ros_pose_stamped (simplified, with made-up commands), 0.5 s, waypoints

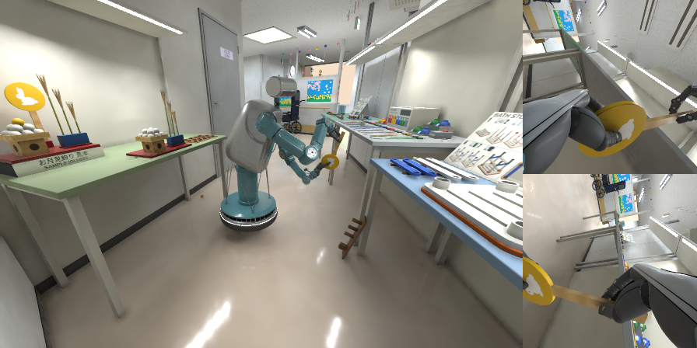R 654 95 761, 65 7 -76, 20 95 25, 3, tips 15 37 124, 21 54 126, 3 55 126. L 615 139 584, 76 -31 57, -23 -95 -20, 5, tips 15 -34 124, 21 -54 126, 4 -54 125. Base. Camera 356 -1312 1036, -17 91 -37, 98 18 -1
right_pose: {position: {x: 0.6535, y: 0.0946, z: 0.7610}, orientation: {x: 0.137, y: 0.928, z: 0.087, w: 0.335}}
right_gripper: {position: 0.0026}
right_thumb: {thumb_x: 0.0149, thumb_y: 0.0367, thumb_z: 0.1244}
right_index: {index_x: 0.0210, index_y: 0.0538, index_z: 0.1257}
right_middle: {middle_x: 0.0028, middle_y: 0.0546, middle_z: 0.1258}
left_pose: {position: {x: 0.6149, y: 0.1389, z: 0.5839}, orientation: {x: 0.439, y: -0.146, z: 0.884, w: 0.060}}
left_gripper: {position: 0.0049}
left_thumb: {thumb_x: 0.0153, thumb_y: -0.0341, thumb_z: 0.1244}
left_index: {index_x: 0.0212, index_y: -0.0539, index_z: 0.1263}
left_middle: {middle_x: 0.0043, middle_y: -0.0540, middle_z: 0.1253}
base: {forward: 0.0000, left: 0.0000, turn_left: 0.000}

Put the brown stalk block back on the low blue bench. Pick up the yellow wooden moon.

right_pose: {position: {x: 0.6607, y: 0.0895, z: 0.7648}, orientation: {x: 0.144, y: 0.937, z: 0.095, w: 0.303}}
right_gripper: {position: 0.0000}
right_thumb: {thumb_x: 0.0178, thumb_y: 0.0558, thumb_z: 0.1173}
right_index: {index_x: 0.0198, index_y: 0.0410, index_z: 0.1204}
right_middle: {middle_x: 0.0044, middle_y: 0.0479, middle_z: 0.1228}
left_pose: {position: {x: 0.6107, y: 0.1383, z: 0.5914}, orientation: {x: 0.409, y: -0.151, z: 0.897, w: 0.073}}
left_gripper: {position: 0.0000}
left_thumb: {thumb_x: 0.0161, thumb_y: -0.0422, thumb_z: 0.1219}
left_index: {index_x: 0.0204, index_y: -0.0475, index_z: 0.1240}
left_middle: {middle_x: 0.0044, middle_y: -0.0520, middle_z: 0.1245}
base: {forward: 0.0002, left: 0.0000, turn_left: 0.000}
